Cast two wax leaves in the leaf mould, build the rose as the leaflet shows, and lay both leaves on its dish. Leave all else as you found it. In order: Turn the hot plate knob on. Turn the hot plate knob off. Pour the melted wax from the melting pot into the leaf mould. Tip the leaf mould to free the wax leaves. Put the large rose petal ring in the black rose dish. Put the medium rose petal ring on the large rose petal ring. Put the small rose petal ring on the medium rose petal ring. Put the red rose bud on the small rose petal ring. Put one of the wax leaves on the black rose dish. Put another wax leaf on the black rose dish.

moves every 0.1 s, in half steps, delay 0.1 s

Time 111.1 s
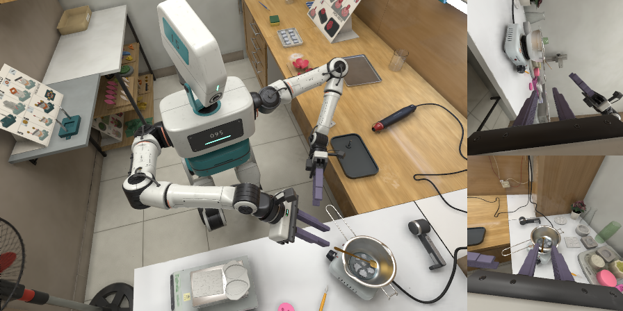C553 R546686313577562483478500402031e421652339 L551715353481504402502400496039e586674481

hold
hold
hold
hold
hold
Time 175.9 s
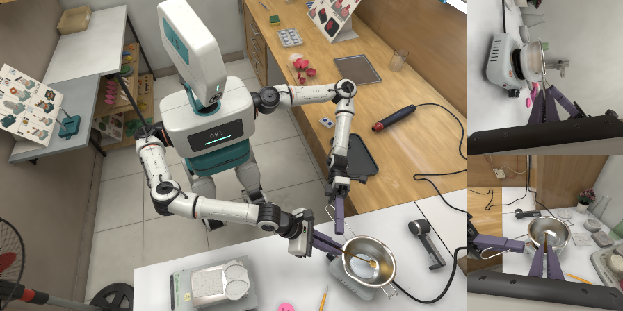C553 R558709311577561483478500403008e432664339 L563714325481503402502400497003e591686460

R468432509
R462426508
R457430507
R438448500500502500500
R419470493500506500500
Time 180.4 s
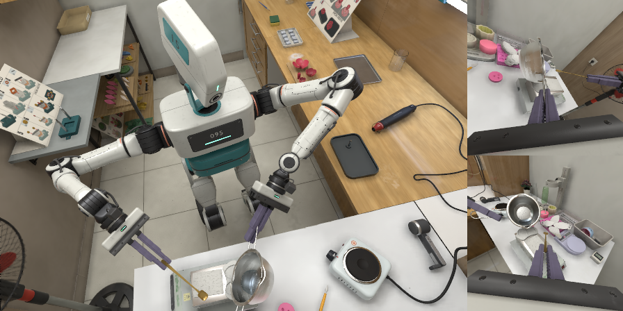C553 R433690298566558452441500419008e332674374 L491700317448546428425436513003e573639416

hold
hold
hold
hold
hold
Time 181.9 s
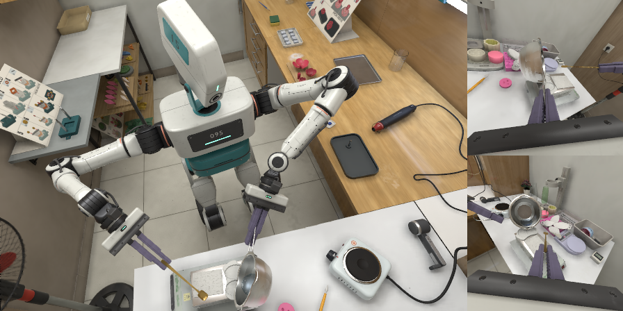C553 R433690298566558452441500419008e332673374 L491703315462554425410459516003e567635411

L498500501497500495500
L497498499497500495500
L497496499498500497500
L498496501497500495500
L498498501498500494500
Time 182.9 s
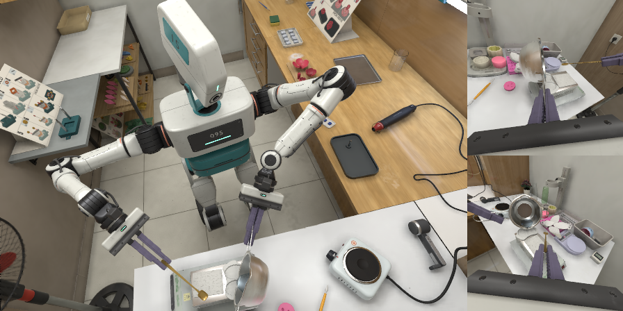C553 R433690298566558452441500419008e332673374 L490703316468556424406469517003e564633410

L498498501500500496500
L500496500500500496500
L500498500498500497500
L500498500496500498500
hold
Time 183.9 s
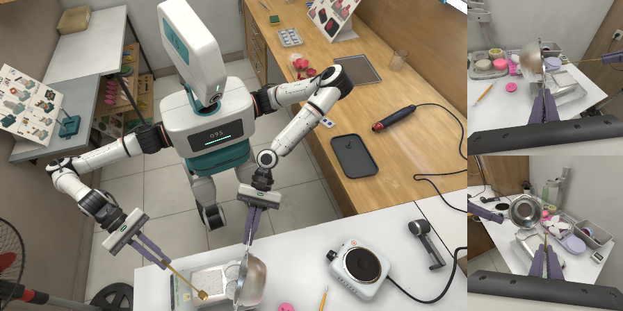C553 R433690298566558452441500419008e332673374 L489703316470557423405473517003e562632410

hold
hold
hold
hold
hold
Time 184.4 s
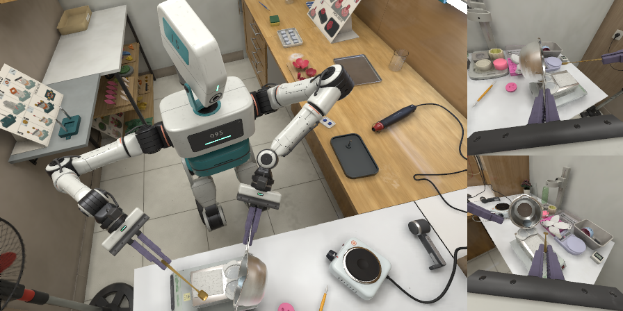C553 R433690298566558452441500419008e332673374 L489703316470557423405473517003e562632410

hold
L500500500499500503500
L502500499500500507500
L506502498501500513500
L509502499505500518500
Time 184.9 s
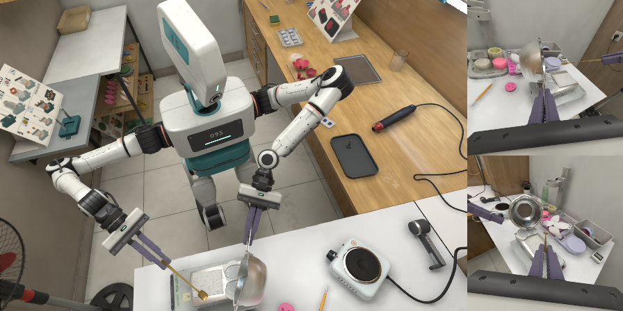C553 R433690298566558452442500419008e332673374 L489703316468556424406471517003e564633410

L508498497505500523500
L508492497505500526500e526520514
L511486498504500528500
L511482498505498530500
L509486499505498526500
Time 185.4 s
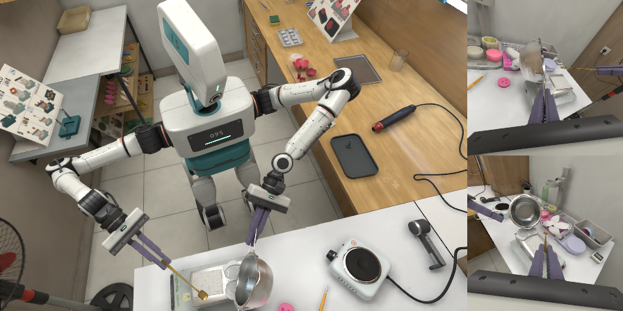C553 R433690298566558452442500419008e332673374 L492701315455551427417447515003e572639414

L506488498503500519500
hold
L502496499499500503500
hold
hold
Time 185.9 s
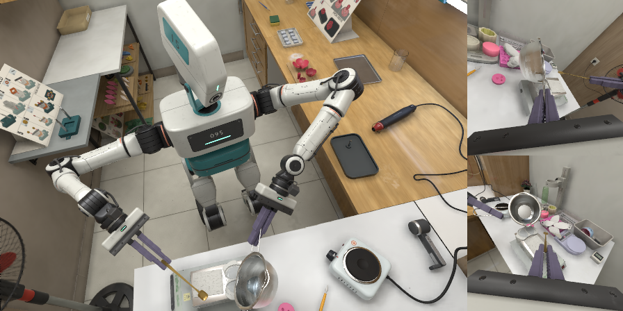C553 R433690298566558452441500419008e332673374 L493700315449547428424437513003e574640416

hold
hold
hold
hold
hold
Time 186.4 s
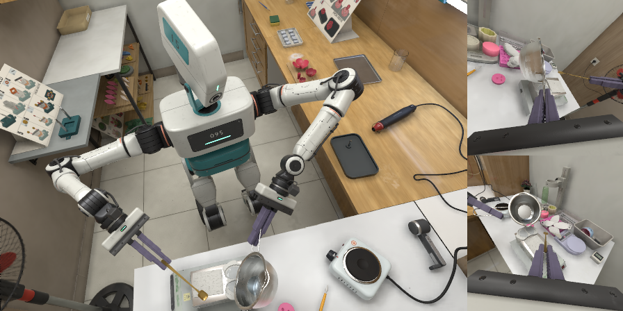C553 R433690298566558452441500419008e332673374 L493700315449547428424437512003e574640416

hold
L505496511499500506500
L514494522501500513500
L531490518504500524500
R503500501 L543486511506500532500
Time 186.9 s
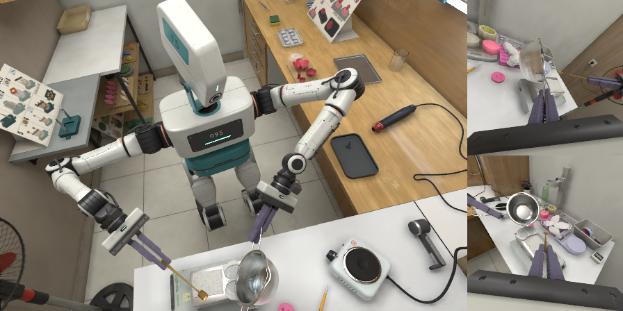C553 R433690298566558452442500419008e332673374 L494699317447546429427433512003e576642419

R520500501 L552484507507500536500e495472532
R542500506500496500500 L554482506507498536500e507494529
R571500511500492500500 L555484507507498536500e528526532
R592498514500490500500 L558486508506498534500e540550536
R602498515500490500500e550452441 L565488508506492534500e545562545
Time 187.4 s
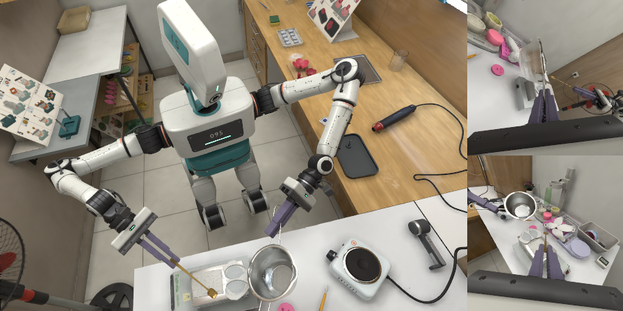C553 R445690300568558455445500417008e338668366 L509695320433529431456410506003e581643429

R601498513500490500500 L572488508504486533500e544566553
R600496514500490500500 L579490508501478528500e540572565
R600498514500490500500 L584494508499472524500e532572568
R602496515500490500500 L585496510496470519500e523566569
R602496515500490500500 L584498508495468515500e516566566
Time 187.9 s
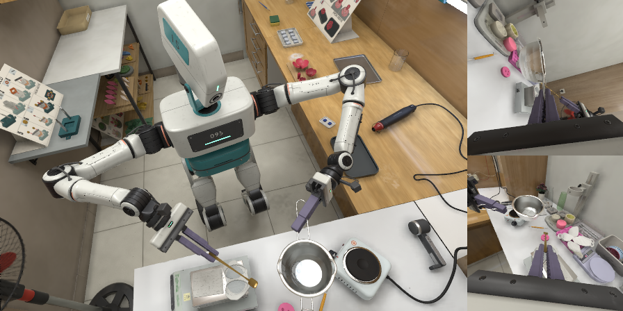C553 R473690303571559462453500412008e356656350 L531693322442513420482402498003e590661446

R600498514500490500500 L583500506497468514500e510566560
R594498513500490500500 L581500507499468513500e505562556
R576498511500492500500 L566500507498474511500e501550542
R556496509499494498500 L548500507497482507500e501534531
R545498507499496498500 L538498504499484506500e499524520
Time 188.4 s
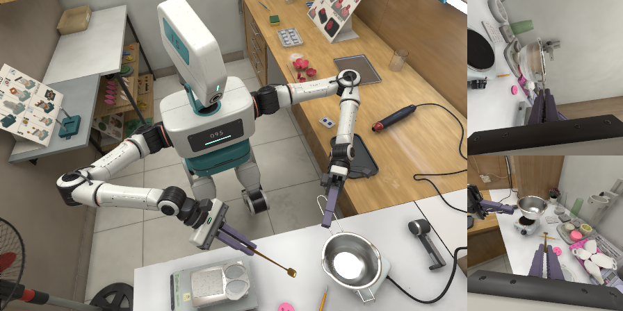C553 R496689307574560469461500408008e373650342 L550693324464507407494400495003e592674458

R544498505500496500500 L538500504499484506500
R560498509500494500500 L539518506496484505500
R584498512498492501500 L544544505497484507500
R597498514500490500500e591492486 L535564503499486506500
R601498513500490500500e550494496 L516568502e501514487
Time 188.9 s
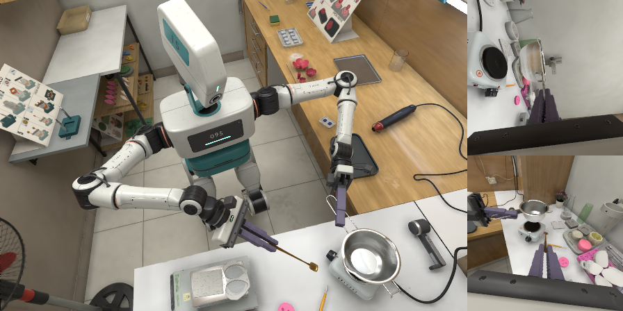C553 R513689309575560473466500406008e388649339 L562698325478504402501400496003e591679463

R599498513500490500500e594506494 L503564501
R601498513499490503500 L500556500502500499500
R600504514500492500500 L500536500
R592514510499492498500 L498520501502500499535
R573532503 L498508501
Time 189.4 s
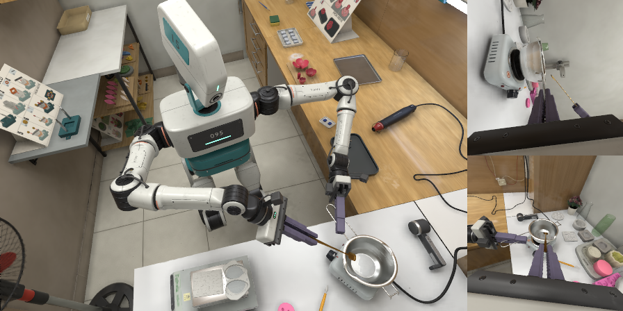C553 R541689313576562481475501403008e415651338 L564714325481504402502400496003e592681459

R553552497499498498500 L500506500
R538564492 L500504500500500500500
R532568491
R528558492
R523544495
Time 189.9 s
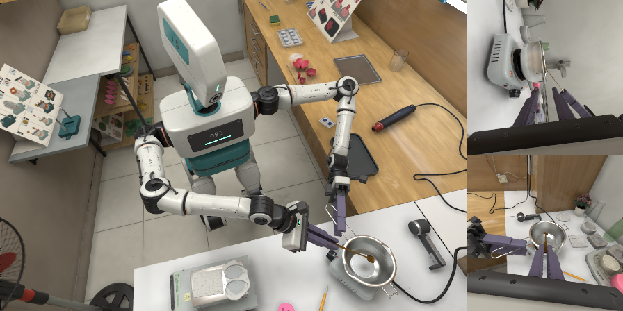C553 R556703312577561483478500402008e430661339 L564715326481504402501400496038e592682459

R515530497 L497500507
R508520497500500500524 L490500518
L482500535
R500502500 L477500553
L472498563
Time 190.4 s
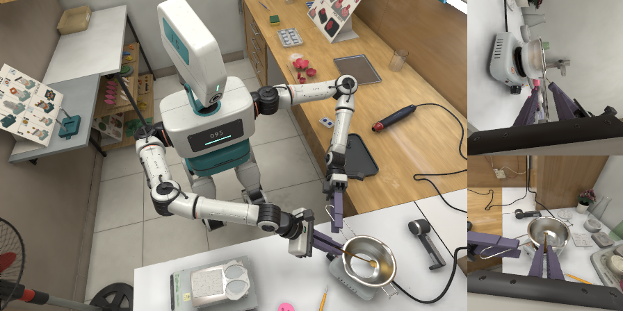C553 R559711311577561483478500402008e434666340 L562715330481504402501400495038e591682463

L470498567
L468500566
L469498563
L474500552
L482500538e482496535
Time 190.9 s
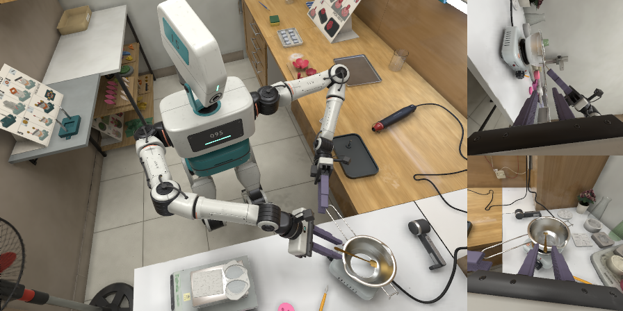C553 R559711312577561483478500402032e434666340 L554715348482504402501400495038e587680479

L488500522e491500520
Le497500507
hold
hold
R497498499
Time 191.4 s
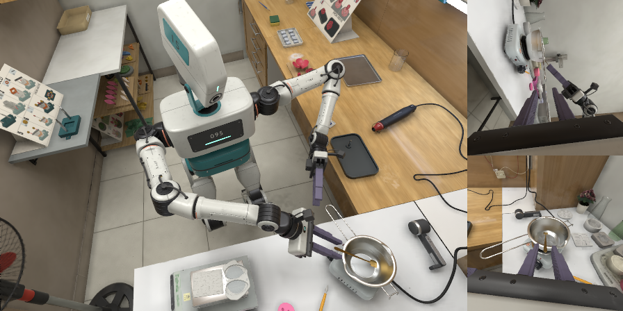C553 R559711312577561483478500402032e434667340 L551715353481504402501400495038e584679484

R488484503
R474468505500502500500
R452452507501504502500
R432446506503508505507e439436494
R423452502508518509500e442432502
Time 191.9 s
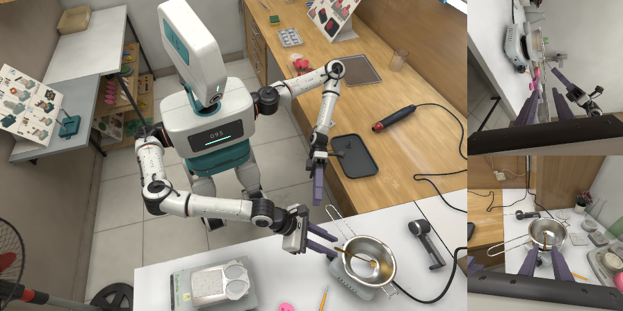C553 R551703313576562481475501403032e424657338 L551715353481504402501400496038e584679484

R421468499513526513512e448440508
R423480495514528515500
R425482494514530515506 L498500497
R425484494514530515500 L486502485500498500500
R425484494513528513506 L472502471498496501496
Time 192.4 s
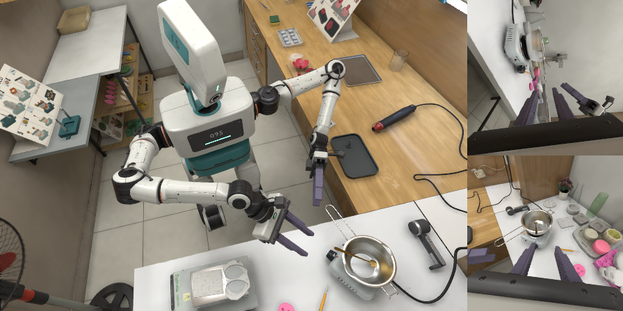C553 R532696312565571472454506411050e414645340 L551715353481504402501400495038e585679483

R426486493513530513500 L454504451497494499500
R426484493514530515505 L442508435499492498494
R426484496514528515500 L435510428499492498500e529520357
R424484497514528515506 L433510429499492498500e513518347
R426484496514530515500 L433508429499492498500e496522350
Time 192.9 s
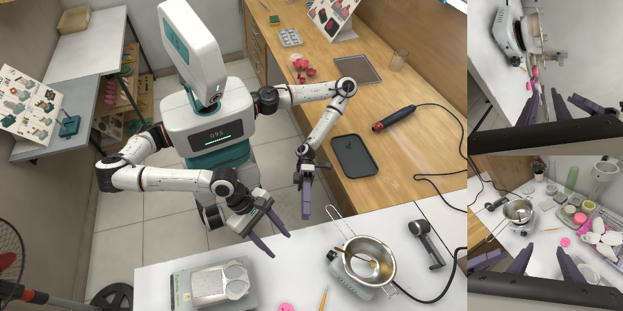C553 R512691310547581466431510428061e406636344 L538716339486502401501400498032e592684457

R426482496513530513505e481474519 L433510429500490500496
R426484496513530513500e480474517 L435508428499490498500
R424484497514530515506 L433508429499492498500
R425482498514530515500 L433506434500494500500
R425482498511528514505 L435504440500494500500
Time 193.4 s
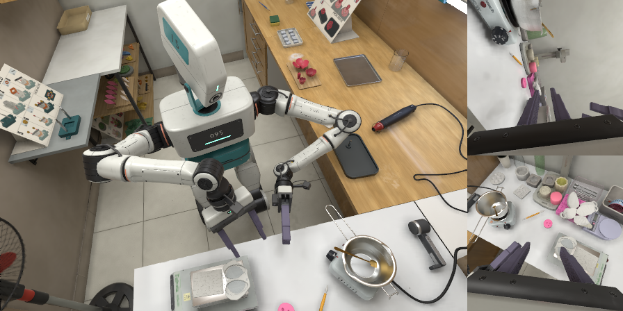C553 R491686309527590467413508452078e400630348 L519718319494501400500400499028e585690418

R425482498511528514500 L438502445
R430482498513528513503 L441504450500498500500e447512432
R444486498511522510500 L446502456e448508441
R461490499507516507500 L447498463e456508454
R479496501 L460498471e465506468
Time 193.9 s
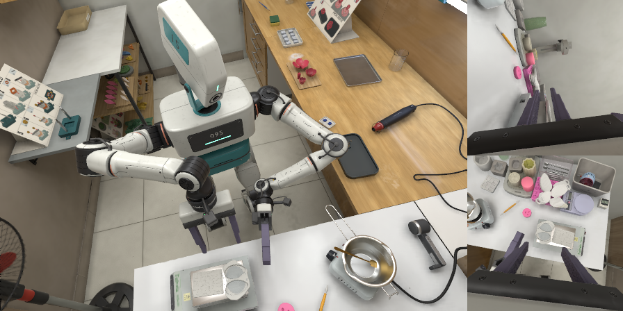C553 R472681309509596473403502476086e396627351 L502719304498501400500400499028e570696397

L474500481e477502479
R500500500499500503500 L487500491
L496500498
R500500500500500500500
hold
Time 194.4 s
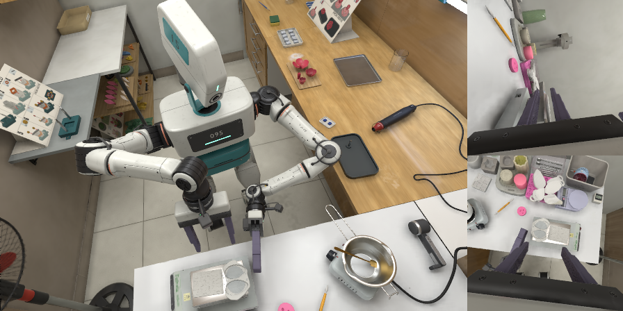C553 R469681309505596474402500480086e396627351 L496719299498501400500400499028e565697392

hold
hold
hold
hold
hold
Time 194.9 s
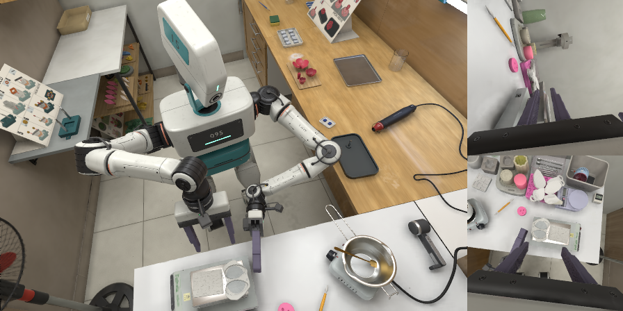C553 R469681309505596474402500480086e395627351 L496719299498501400500400499028e565697392

hold
hold
hold
hold
hold
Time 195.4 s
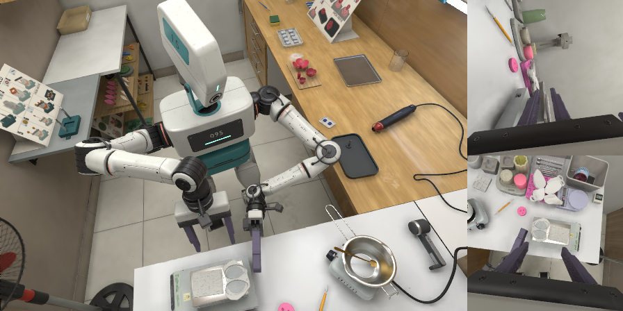C553 R469681309505596474402500480086e395627351 L496719299498501400500400499028e565697392

hold
hold
hold
hold
hold
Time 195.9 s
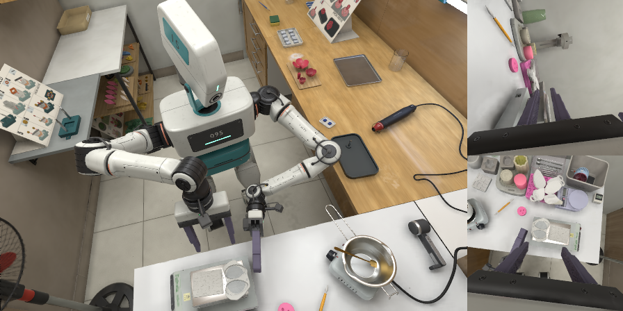C553 R469681309505596474402500480086e395627351 L496719299498501400500400499028e565697392

hold
hold
hold
hold
hold
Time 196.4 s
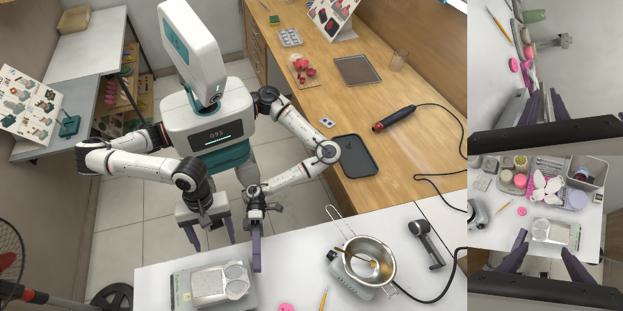C553 R469681309505596474402500480086e395627351 L496719299498501400500400499028e565697392

hold
hold
hold
hold
hold
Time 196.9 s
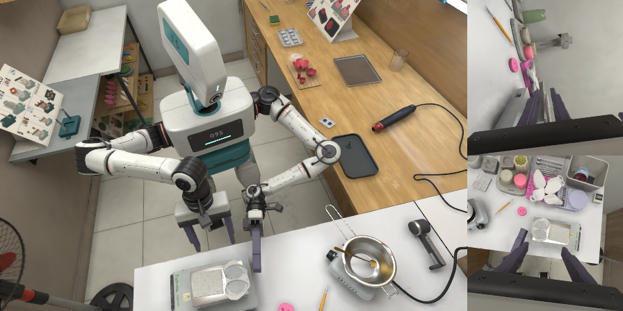C553 R469681309505596474402500480086e395627351 L496719299498501400500400499028e565697392

hold
hold
hold
hold
hold
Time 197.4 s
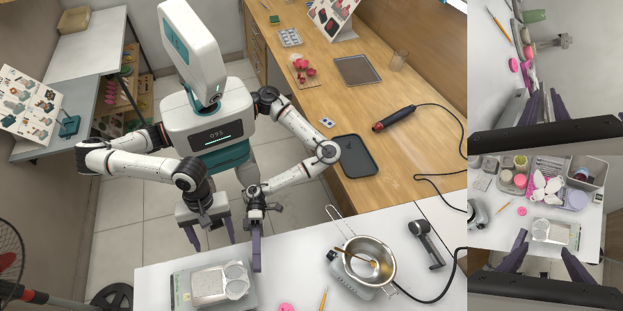C553 R469681309505596474402500480086e395627351 L496719299498501400500400499028e565697392

hold
hold
hold
hold
hold
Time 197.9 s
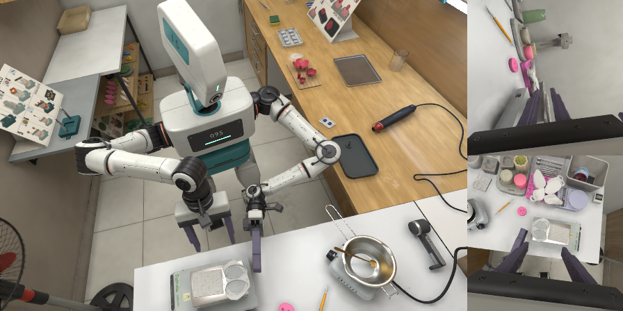C553 R469681309505596474402500480086e395627351 L496719299498501400500400499028e565697392

hold
hold
hold
hold
hold
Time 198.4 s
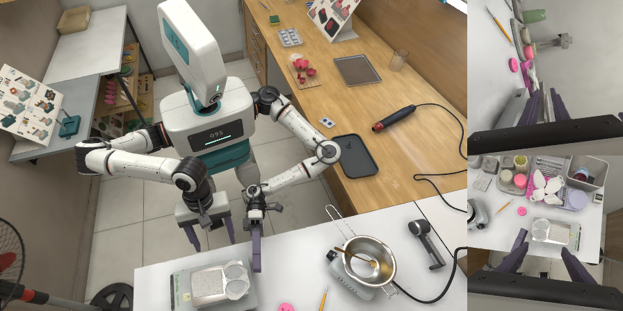C553 R469681309505596474402500480086e395627351 L496719299498501400500400499028e565697392

hold
hold
hold
hold
hold
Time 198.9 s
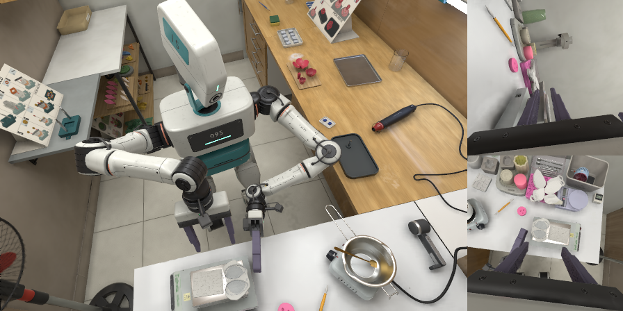C553 R469681309505596474402500480086e395627351 L496719299498501400500400499028e565697392

hold
hold
hold
hold
hold
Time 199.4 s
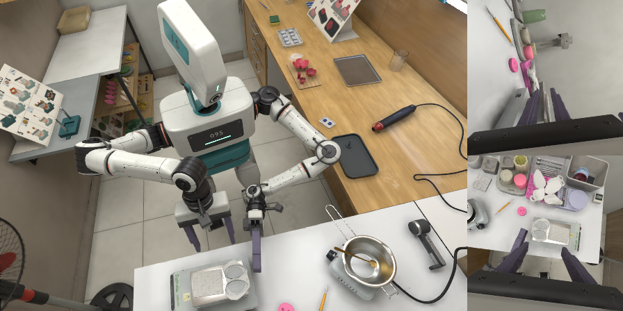C553 R469681309505596474402500480086e395627351 L496719299498501400500400499028e565697392

hold
hold
hold
hold
hold
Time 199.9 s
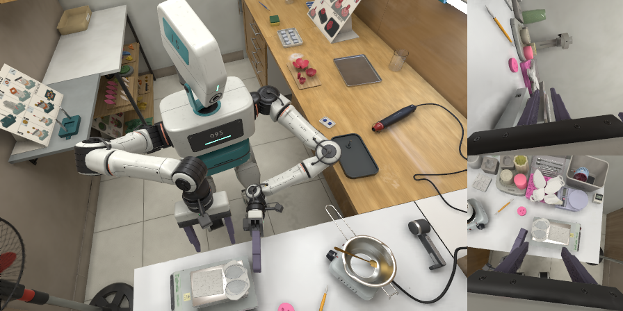C553 R469681309505596474402500480086e395627351 L496719299498501400500400499028e565697392

hold
hold
hold
hold
hold
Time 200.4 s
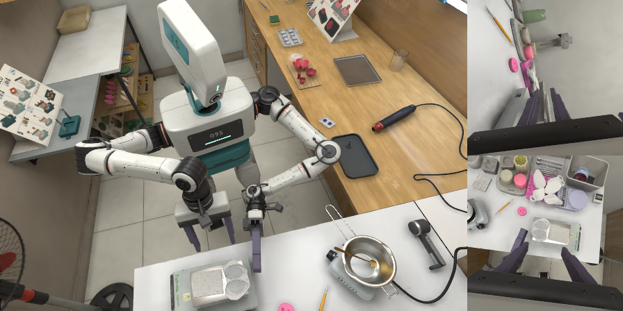C553 R469681309505596474402500480086e395627351 L496719299498501400500400499028e565697392

hold
hold
hold
hold
hold
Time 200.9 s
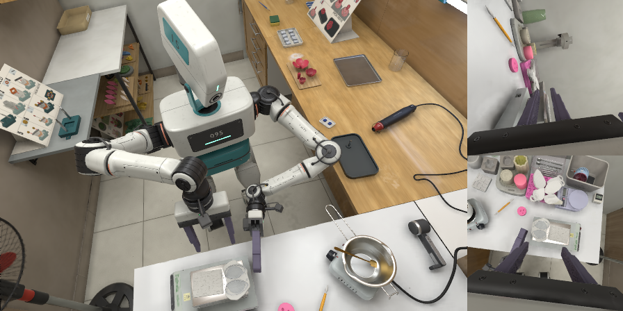C553 R469681309505596474402500480086e395627351 L496719299498501400500400499028e565697392

hold
hold
hold
hold
hold
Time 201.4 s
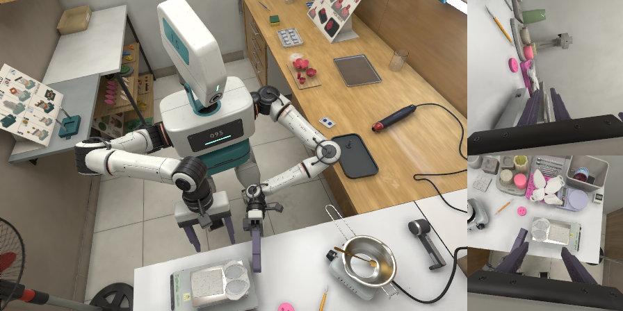C553 R469681309505596474402500480086e395627351 L496719299498501400500400499028e565697392

hold
hold
hold
hold
hold
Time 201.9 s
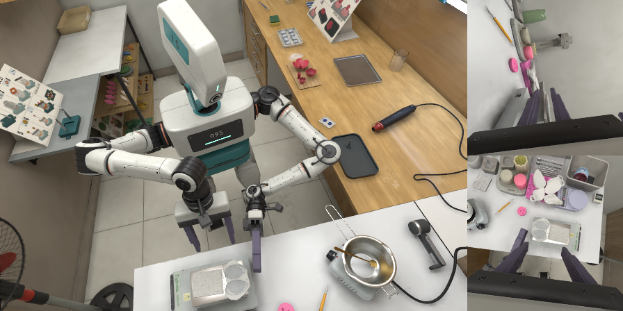C553 R469681309505596474402500480086e395627351 L496719299498501400500400499028e565697392

hold
hold
hold
hold
hold
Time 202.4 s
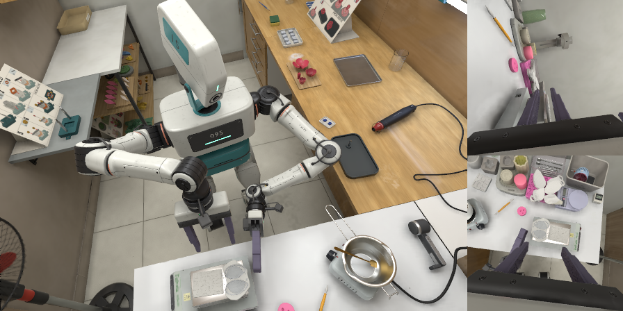C553 R469681309505596474402500480086e395627351 L496719299498501400500400499028e565697392

hold
hold
hold
hold
hold
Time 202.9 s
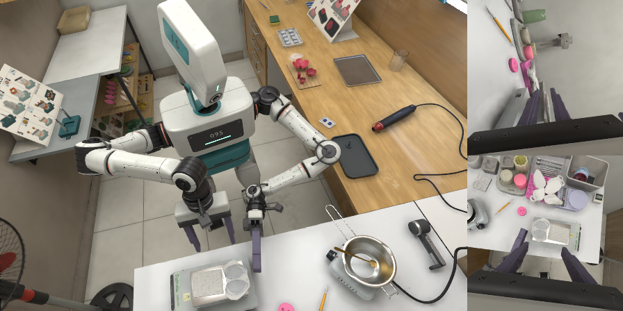C553 R469681309505596474402500480086e395627351 L496719299498501400500400499028e565697392

hold
hold
hold
hold
hold
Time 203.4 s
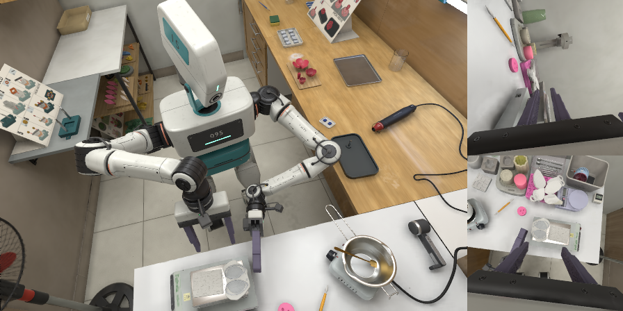C553 R469681309505596474402500480086e395627351 L496719299498501400500400499028e565697392

hold
hold
hold
hold
hold
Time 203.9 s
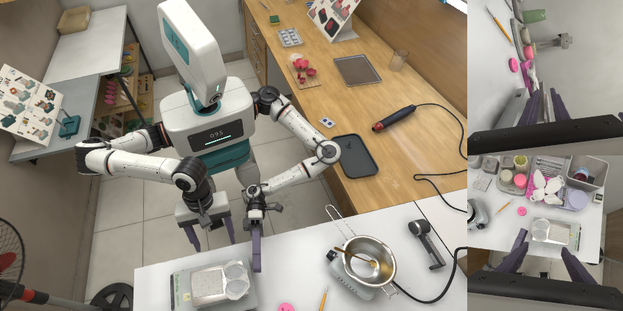C553 R469681309505596474402500480086e395627351 L496719299498501400500400499028e565697392

hold
hold
hold
hold
hold
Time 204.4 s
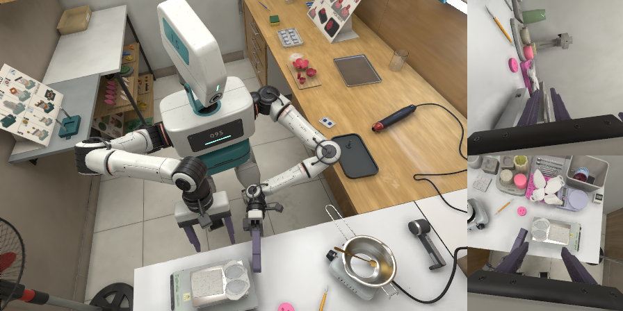C553 R469681309505596474402500480086e395627351 L496719299498501400500400499028e565697392

hold
hold
hold
hold
hold
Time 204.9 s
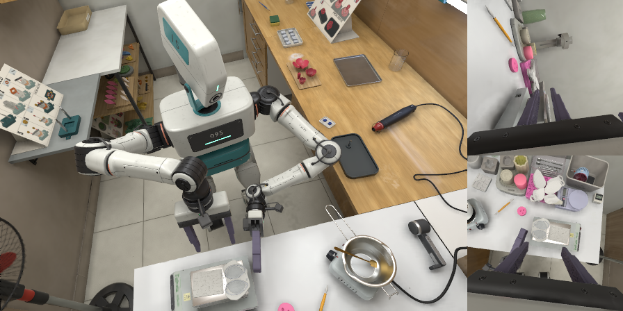C553 R469681309505596474402500480086e395627351 L496719299498501400500400499028e565697392

hold
hold
hold
hold
hold
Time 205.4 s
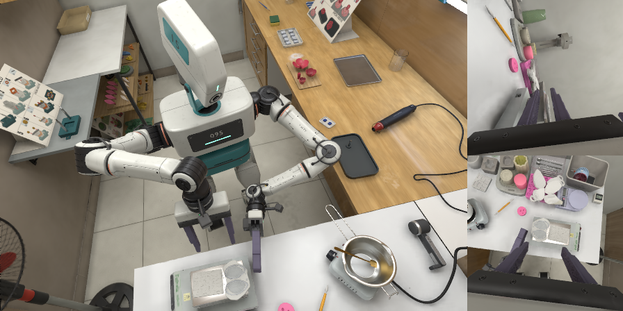C553 R469681309505596474402500480086e395627351 L496719299498501400500400499028e565697392

hold
hold
hold
hold
hold
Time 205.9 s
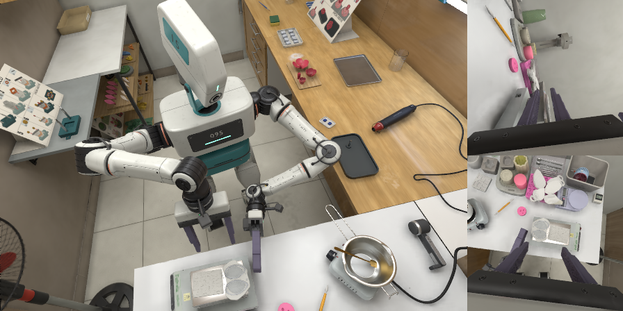C553 R469681309505596474402500480086e395627351 L496719299498501400500400499028e565697392

hold
hold
hold
hold
hold
